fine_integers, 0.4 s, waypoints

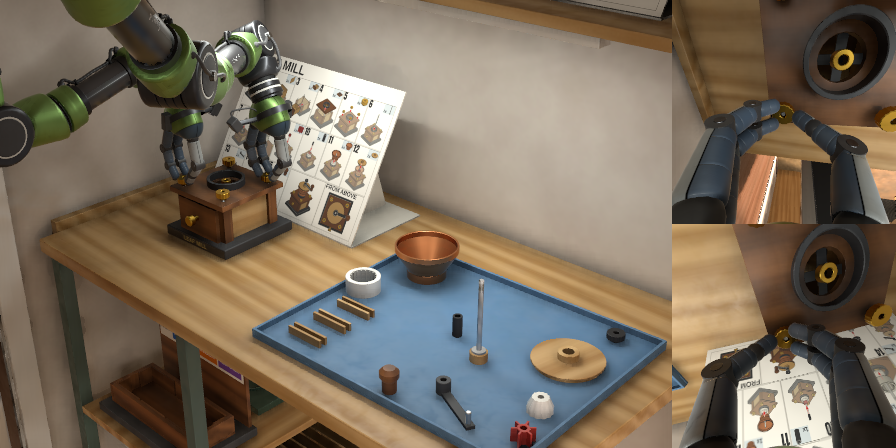R 607 63 126, 2 14 -99, 11 98 14, 13, tips 0 -16 144, 12 13 145, -12 14 145. L 496 173 126, 1 14 -99, -11 -98 -14, 13, tips 0 18 145, 12 -13 145, -12 -12 145. Base. Camera -572 -1283 880, 64 63 -44, 70 -72 -3
60671,6289,12613,1733,31217,2134,1261,0,-1595,14391,1152,1337,14466,-1151,1414,14550,49616,17348,12645,-29992,1655,-103,1332,0,1771,14456,1151,-1307,14541,-1151,-1234,14535,0,0,0

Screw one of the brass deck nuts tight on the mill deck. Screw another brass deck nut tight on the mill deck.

60786,6403,12475,-9980,30185,2116,2207,0,-2087,14400,1152,1757,14476,-1151,1831,14551,49772,17393,12393,-28546,-9484,741,2243,0,2197,14460,1151,-1882,14526,-1151,-1651,14535,3,-4,-1
